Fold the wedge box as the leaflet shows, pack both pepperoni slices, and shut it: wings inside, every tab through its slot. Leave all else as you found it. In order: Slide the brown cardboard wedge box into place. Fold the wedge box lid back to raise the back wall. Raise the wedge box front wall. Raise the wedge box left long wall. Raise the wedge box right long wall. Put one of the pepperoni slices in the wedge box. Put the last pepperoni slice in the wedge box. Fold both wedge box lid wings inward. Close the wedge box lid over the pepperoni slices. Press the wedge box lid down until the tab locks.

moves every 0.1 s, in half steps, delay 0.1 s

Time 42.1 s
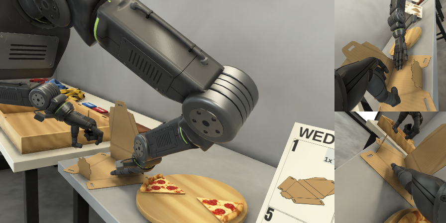C513 R481601441498600506456494590026t547587563i523622579m504629585r485621582l466603571e522521362 L446580467523597501404523515026t514487591i513434591m505464563r491466555l482467550e341537484

L474546561498550517500
Rm500474520 L469562545497528510500
L468568530
Rm499473520 L474554518
Rm499474520 L483534508
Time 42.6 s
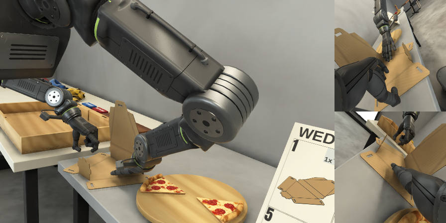C513 R481601441498600506456494590026t547587563i523622579m504629585r485621582l466603571e522521362 L441589476513599494410514541026t514487591i513434591m505464563r491466555l482467550e347524502

hold
Rm499473520
L500502500
Rm499474520
hold
Rr501500500 L500504500
L500510500
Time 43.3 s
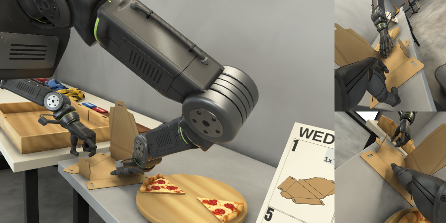C513 R481601441498600506456494589026t547587563i523622579m504629585r485621582l466603571e522521362 L439592477513599494410514542026t514487591i513434591m505464563r491466555l482467550e347524501

Rm499475520 L500518500500502500500
L500524500
L501526502
L500524500
L500518500
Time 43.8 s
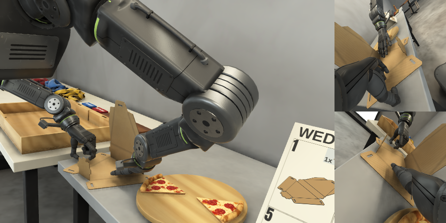C513 R481601441498600506456494589026t547587563i523622579m504630585r486622582l466603571e522521362 L439596477513599494410514542026t514487591i513434591m505464563r491466555l482467550e348525501

hold
hold
hold
L508504497
Rm500474520 L511504494
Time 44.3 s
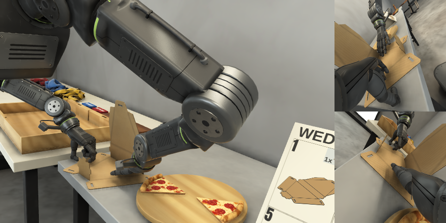C513 R481601441498600506456494590026t547587563i523622579m503630585r486622582l466603571e522521362 L439597477512599494410514542025t513487590i513434591m505464563r491466555l482467550e348526501

L517502492
L518502491
Rr499500500 L518502491
Rm500474520 L515500493
L511498494499500498500
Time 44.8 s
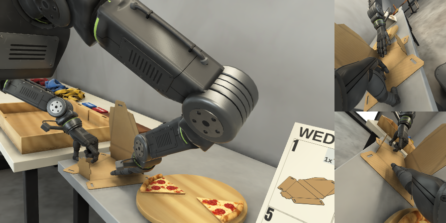C513 R481601441498600506456494590026t547587563i523622579m504630585r486622582l466603571e522521362 L442597476512599494410514542026t513487591i513434591m505464563r491466555l482467550e350527501

L509494495499500496500
Rm500474520 L506490495498500494500t499498499
L506484495497500492500t499497499
L506476495495500491500t499496498
L509470495493500488500
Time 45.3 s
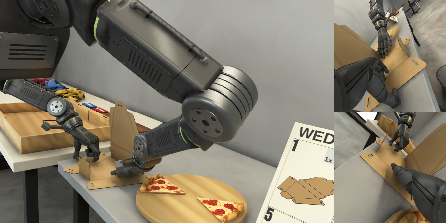C513 R481601441498600506456494590026t547587563i523622579m504629585r485622582l466603571e522521362 L442596476514599494411516542029t513490592i513434591m505464563r491466555l482467550e350527501

L512464493493500485500t500495497
L517460492492500483500t500494497
L523458490492500481500
L527460486491500479500
Rm502475520 L530466486489500480500
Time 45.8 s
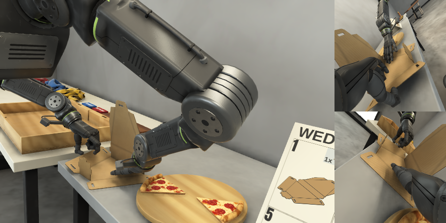C513 R481601441498600506456494590026t547587563i523622579m502629585r485622582l466603571e522521362 L444589475523597489413526541025t513486590i513434591m505464563r491466555l482467550e348524502

L532472485491500482500t500498499
L530480486492500483500
Rm501475520 L528484488493500485500t501500500
Rm501475519 L523488490494500487500t501501500
L520492489494500489500
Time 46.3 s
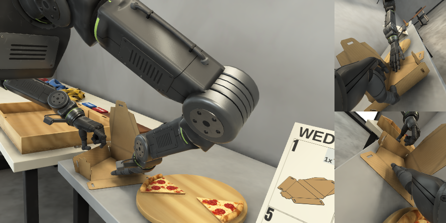C513 R481601441498600506456494590026t547587563i523622579m504629585r485622582l466603571e522521362 L450584472534593484416538540023t514484589i513434591m505464563r491466555l482467550e350525502

L517496492497500492500t501502500
Rm501474519 L514498492498500494500t501502501
L511498494
Lt501501500
L505500496499500498500t501500500
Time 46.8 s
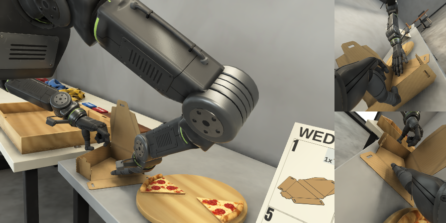C513 R481601441498600506456494590026t547587563i523622579m503629586r485622582l466603571e522521362 L453583471539590482419543539026t515487590i513434591m505464563r491466555l482467550e351526502

L505502496
Lt501500500
Rm502475519
Lt502499500
Rm502476519 L503502498500500503500t499500500i500503500
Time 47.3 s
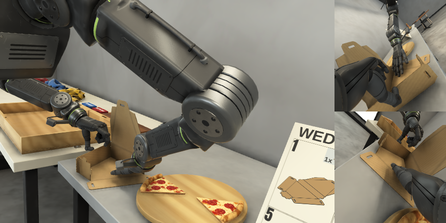C513 R481601441498600506456494590026t547587563i523622579m503628586r485622582l466603571e522521362 L454583471540590481419544539027t516488590i513434591m505464563r491466555l482467550e351527501

L501508502504496515500t498500500i501505500e514488514
L499512508508490527500t497500500e513496507
L498518517513484536500i501505500e510510497
R501514494 L496520524517480540500i500505500
R498498494 L495520529516476543500i500505500
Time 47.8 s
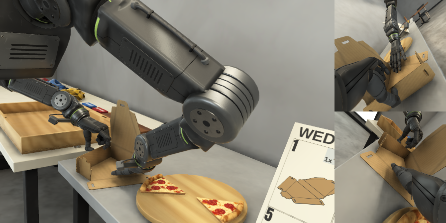C513 R481601441498600506456494590026t547587563i523622579m504630585r485622582l466603571e522521362 L453585472528595486412531537024t513489591i514440591m505464563r491466555l482467550e353526502

R493478495m501474520 L495520529516476543500i500505500
R481456495493502498500 L495516527515478539500i501505500
R467440493498504501500m501476517 L496514521513484533500i501505500
R450430491505506503500m501484510 L496508511510490523500i501505500
R439426494512506506500m501496502 L497504505507494512500i500505500
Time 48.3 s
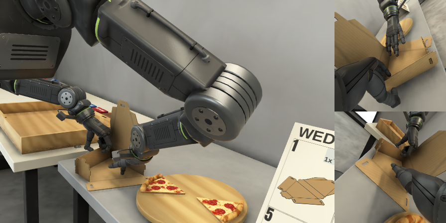C513 R478595441498600505457495590015t547587563i523622579m505607604r485622582l466603571e522519360 L452589477504600498403504526020t513489591i515448591m505464562r491466555l482467550e356531500

R439432497513506507500m499516489 L497504502i500505500m500500501
R446444499512506506500m499522483 Li500505500
R463462499508504504500m499517486 Li501505500
Rm499511490 Li501505500
Lt500498500i500501499
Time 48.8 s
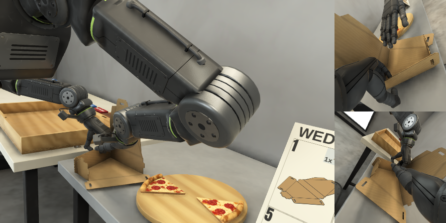C513 R468583441495599512461487591024t547587563i523622579m504625589r485622582l466603571e520520356 L451589478500600500403500524017t513489591i516455592m505464561r491466555l482467550e358532500

Lt500494499i500503497m500499500r500500499l500500499
Lt501490498i501506496m500500498r500500497l501500498
Lt501490498i502507496m500500497
Lt501492498i501507497l501500498
Lt501492499i501505498m500500497r500500498l501500498
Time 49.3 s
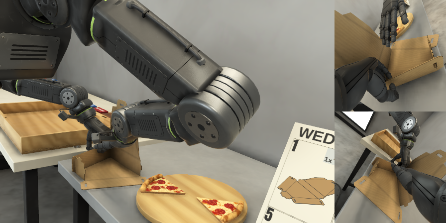C513 R468583441495599512461486591026t547587562i523622579m503629586r485622582l466603571e520521355 L452589478500600500403500524003t514478589i517462588m505464558r491466553l482467548e358532500

R498500497 L498500497t501493499r500500498
L498500494t501496500i501504499m500500497r500500498l500500498
R498500497 Lt501496499i501506498r500500498l500500498
Lt501495498i501507496m500500498r500500498
L498502497t501494497i502508495m500499498r500499498l500499498
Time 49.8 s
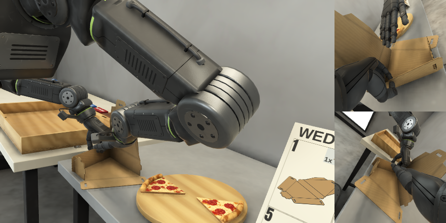C513 R468583440495599512461486591026t547587562i523622579m503629586r485622582l466603571e520521355 L451589478500600500403500524000t514474590i517463589m505464555r492466550l482467545e358532500

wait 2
Rt501499501i499497503m500499501 Lr500499499l500499499
Rt514486508i497491509m500484512r501494506l500499501
Rt518462523i493481517m500445519r502465519l502485512
Rt503438536i492477518m501416495r505426507l508453514
Rt468424534i493479514m502428464r506421471l514434491 Lr500499499
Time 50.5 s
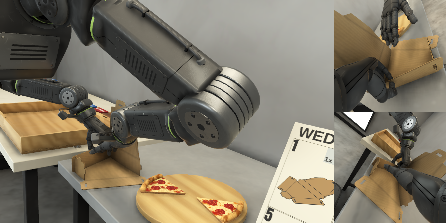C513 R468583440495599512461486591023t563566577i518610592m504593604r486601597l468595579e520521355 L451589478500600500403500524000t514474591i517463589m505463553r492465548l482465543e358532500

Rt453439522i497483509m500462460r505449455l512447468
Rt459460505m500491480l511476468
Rt479480498m501499493l506497483
Rt491491497r500500497l501500494
R499502498t496504500i499495502l501501496
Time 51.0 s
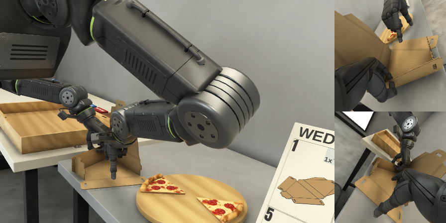C513 R468583440495599512461486591058t516492604i513589604m505537564r492534556l482532553e520521355 L451589478500600500403500524000t514474591i517463589m505463553r492464547l482465543e358532500

R499508498t498510497i500491499
R499514498t499514492i500489496l500500499
R499520498t500513487i500489489
R499526498t500510489i500489488
R499528498t499504494i500490491
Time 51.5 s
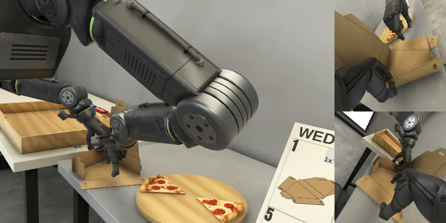C513 R468585440495599512461486591035t513507595i513573598m505537563r492534555l482533550e519521355 L451589478500600500403500524000t514474591i517463589m505463553r492464547l482465543e358532500

R497528500t500503498i500497496
R497528500t500503499i500501500
R499528498t500506499i500499499m500500499
R499524498t500502500i500498500
R500518500t500502500i500496499
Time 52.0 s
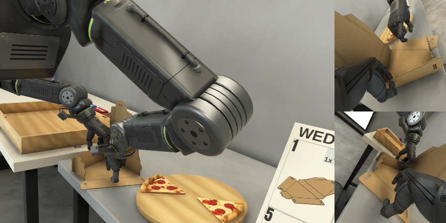C513 R468591440495599512461486591025t513514590i513567591m505537562r492534555l482533550e518524355 L451589478500600500403500524000t514474591i517463589m505463553r492464547l482465543e358532500

Rt501505499i501494499m500500498r500500498l500500498
Rt500499500i500500501m500500501r499500500l501500500
R499502498i500502500m500500501
Rr500500501l500500501
Ri500501500
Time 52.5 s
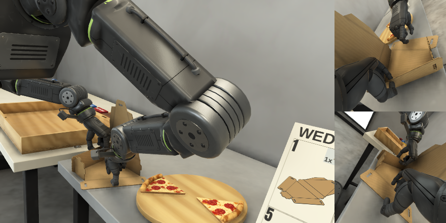C513 R468593440495599512461486591024t513514591i513565591m505537562r491534555l482533550e517525356 L451589478500600500403500524000t514474591i517463589m505463553r492464547l482465543e358532500

hold
R496502498
R490506497500504500500
R481512495500508500500
R472518494500512500500
R471522492500512500500
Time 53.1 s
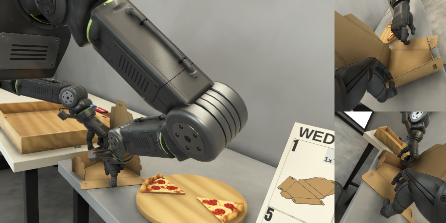C513 R466594440495599513463486592025t513513591i513566592m505537562r492534555l482533550e516526355 L451589478500600500403500524000t514474591i517463589m505463553r492464547l482465543e358532500

R478524495502510499500
R486522496
R493516498
R496508498
hold
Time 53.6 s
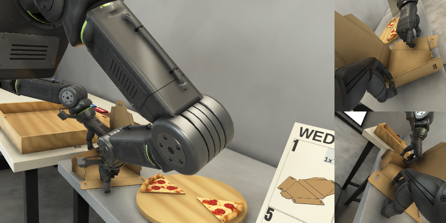C513 R463597439496599513468486594025t512514590i513566592m505537562r492534555l482533550e511531353 L451589478500600500403500524000t514474591i517463589m505463553r492464547l482465543e358532500

Rt502499501
hold
R499506498501500502500
Rt503498501
hold
R497506502
R495506507
R494504512t504498501
R492502516
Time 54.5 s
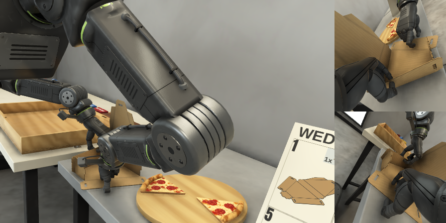C513 R463597439496599513468487594026t512513590i513566592m505537562r492534555l482533550e511531354 L451589478500600500403500524000t514474591i517463589m505463553r492464547l482465543e358532500

R491502517
R492502516
R493500513
R495498509504500502500t501501500
R495494507
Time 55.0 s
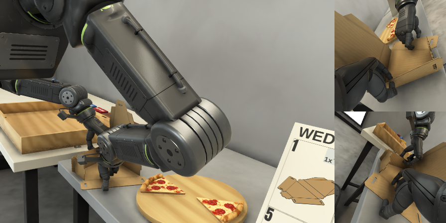C513 R462597442496599513468487594028t515510591i513566592m505537562r492534555l482533550e510532356 L451589478500600500403500524000t514474591i517463589m505463553r492464547l482465543e358532500

R497488505507500502500t500503500
R497480505510500503500t500504499
R497474505512500503500
R495466507515500506500t499506498
R494462512518500506500t498507498
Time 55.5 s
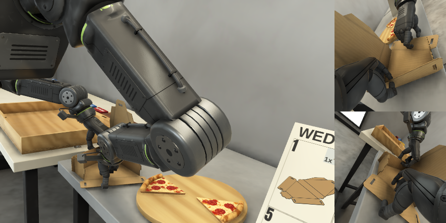C513 R462595443495599516468483593029t515509592i513566592m505537562r492534555l482533550e510532354 L451589478500600500403500524000t513474591i517463589m505463553r492464547l482465543e358532500

R491458517519500508500t498507497
R490458523521500507500t498508497
R490462529521500507500
R488468533521500507500t499505498
R488476533521500507500
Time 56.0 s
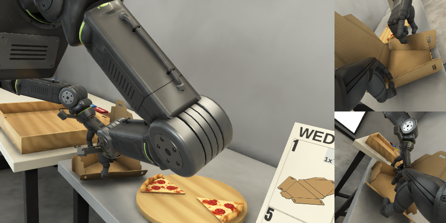C513 R461587446491596528469471591024t514514590i513566592m505537562r492534555l482533550e510531352 L451589478500600500403500524000t512474591i517463589m505463553r492464547l482465543e358532500

R488482530518500506500
R490486526517500505500t499500500
R491490520514500504500t500499501
R494494518511500504500t500498501
R495496517t500498501
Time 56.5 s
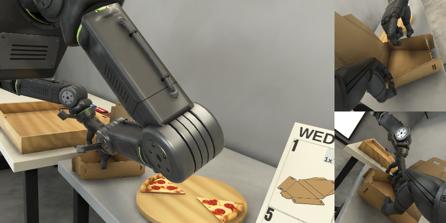C513 R458583452487592538471460587022t513516589i513566592m505537562r492534555l482533550e507534352 L451589478500600500403500524000t512474590i517463589m505463553r492464547l482465543e358532500

R496498514506500501500t500498501
hold
hold
R497502505
Rt500501500
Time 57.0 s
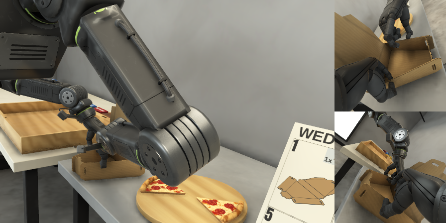C513 R458583454487590541471457585026t514512591i513566592m505537562r492534555l482533550e506535353 L451589478500600500403500524000t512474590i517463589m505463553r492464547l482465543e358532500

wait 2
R505500519501494502500 L503502510500494500500
R515498539501486502500 L508500527500486500500
R530498563501476502500 L514500547500478500500
R541498577500470500500 L518500562500472500500
R545498579500470500500t500503499 L520500564500472500500
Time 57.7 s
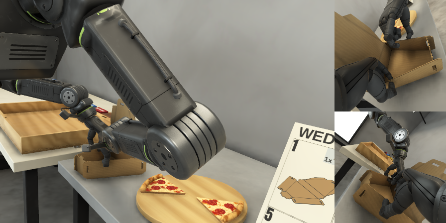C513 R459582458484590541467456583027t514511591i513566592m505537562r492534555l482533550e510534359 L452589481500600500402500519000t512474591i517463590m505463553r492464547l482465543e358532500

R540498570500474500500 L518500555500474500500
R528498549 L513500536499482498500
hold
R507498512t500503499
Lt504495496i502508493l500499500
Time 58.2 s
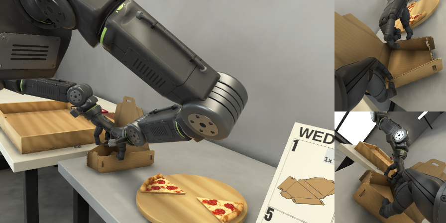C513 R466582470478590538455456578026t515512590i513566592m505537562r492534555l482533550e522524377 L455589492500600500400500504000t512474591i517463590m505463553r492464547l482465543e359532500

hold
hold
R505482491496500498500 Lt503496497i502506495
R517466476492502493500 Lt501499499i500502498
R543456458489504493500t499502500 Lt500501500i500499500
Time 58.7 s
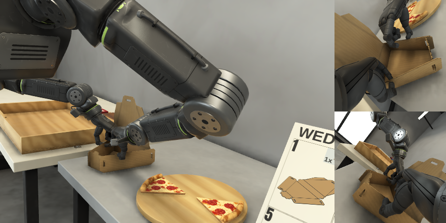C513 R467582470478590537454456578025t515513590i513566592m505537562r492534555l482533550e523523378 L455589492500600500400500503000t513474591i517463589m505463553r492464547l481465543e359532500

R569456443487508493500t498500501 Lt500502500i500499501
R589458435487510493500t498498501 Lt500503500i499498501
R596460432488510494500 L499498498t500503500i499497501
R588466438489510496500 L496484498t500505500i499493501m500500501r500501501l500501501
R576472448492510496500 L490468497t500509500i498483501m500501504l500502502
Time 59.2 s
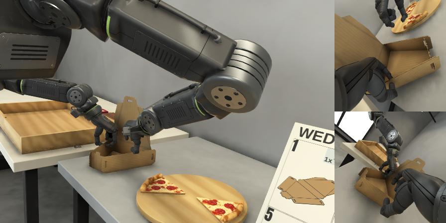C513 R479574460484594531456465583025t513514591i513566592m505537562r492534555l482533550e530508369 L455589491500600500400500503003t513477590i517461590m505463553r492464547l481465543e359532500

R548480464 L473454495500506500500t500510500i497481501r500502505l501502505
R525488480496504498500 L455450495500510500500t501506500i498485501m500500506r500501504l500501503
L444454493500512500500t501501500m500500505l500500502
L445462492500512500500t501497500m500500505r500500502l500500501
L461476495t501496500
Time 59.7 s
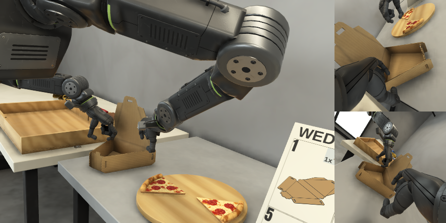C513 R489570453486595528459468586026t513513591i513566592m505537562r492534555l482533550e532498363 L450581491500600500400500507022t513487590i514440592m505463560r492466551l481467547e354527502

Lr500500502l501500501
L490494497t500498500l501500501
Lr500500502l500500501
Ll500500501
Lr500500502l500500501
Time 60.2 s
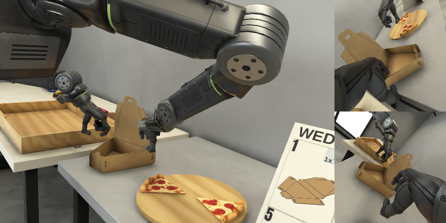C513 R489570453487595528459469586026t513513591i513566592m505537562r492534555l482533550e532498364 L446578490500600500401500511018t514482590i514439592m505464562r492466554l482467549e349524503

R499500498499500498500t500501500 L497498500
R502502493485506494500t500503499i500497499m500500499e506486511 L491490502500498497500l500500501
R503504488473512488500t500501500i500499500m500499500 L487480506501496492500
R507508477461512483500t500503499i500497499m500500499 L477466510500492484500
R510514467455506479500t501500500i500500501m500500501 L470456514499490480500
R514518453460488481500 L466450514498490478500
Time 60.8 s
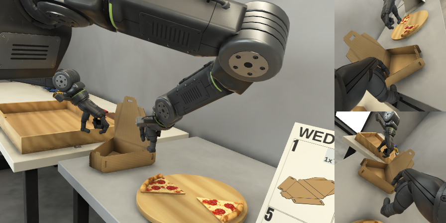C513 R490571451492598518462480590023t513515590i513564591m505536562r492534555l482533550e532496365 L444576491503600500400503509018t514482590i514439592m505464562r492466556l482467550e347522503

R518524442470468485500t500499500i500501500e510454523 L464448516498488478500
R523532436483450491500e507460512 L464446516500488477500
R524542437493442495500e505472506 L467446516500488477500
R518550452500450500500e502496506 L470452514498488478500
R512552470503466500500e499518508 L475460510499490483500
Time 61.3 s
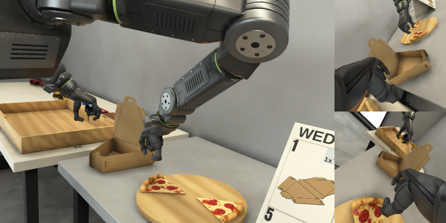C513 R494577440500600499444501583023t513515590i514564591m505537563r492534555l482533550e534489369 L438566495518598501402518501018t514482590i514439592m505464562r492466556l482467550e335513501

R506540485e498522504 L482474506499494488500
hold
L496494501
hold
hold
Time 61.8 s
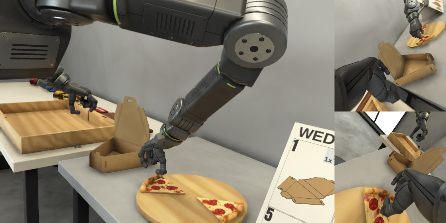C513 R496584437500600500432500573023t513515590i514564591m505537563r492534555l482533550e534491370 L435561496526597501403526497018t514482590i514439592m505464562r492466556l482467550e329507500

hold
R500508500
R498518501e498518507
R498530501e495530504
R498538501e494536502
R500538500e494534502
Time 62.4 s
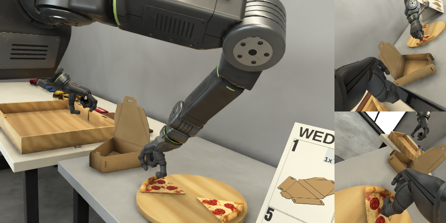C513 R496586437500600500432500573023t513515590i514564591m505537563r492534555l482533550e534493370 L435561496526597501403526497018t514482590i514439592m505464562r492466556l482467550e329507500

R499534498e494530502
R499522498e494524499
Re497512500
hold
hold
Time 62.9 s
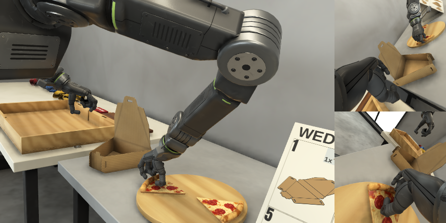C513 R496592437500600500432500573023t513515590i514564591m505537563r492534555l482533550e533499370 L435561496526597501403526497018t514482590i514439592m505464562r492466556l482467550e329507500

hold
R499502498
hold
hold
Rt500500501
hold
Rt500499501
hold
hold
Rt501504500i501495500
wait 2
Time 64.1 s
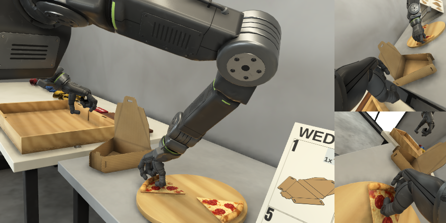C513 R496592437500600500432500573021t514516590i514562591m505537563r492534555l482533550e533499370 L435561496526597500403526497018t514482590i514439592m505464562r492466556l482467550e329507500

Ri500496500
Rt500502500i500496500
Rt500502500i500496500
Rt500503500i500501500
Rt501504500i500501500
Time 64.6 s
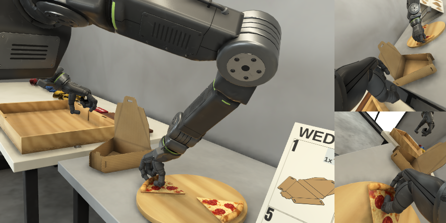C513 R496592437500600500432500573014t514520590i514556591m505537563r492534555l482533550e533499370 L435561496526597500403526497018t514482590i514439592m505464562r492466556l482467550e329507500

Rt500502500i500500501
Ri500496499m500500499
Rt500503499i501493498m500500497r500500498l500500498
Rt501505498i502492496l501500498
Rm500500497r500500497
Rt501507498i501492497m500500497l501501498
Rr500500498
Rm500500497r500500498l500500498
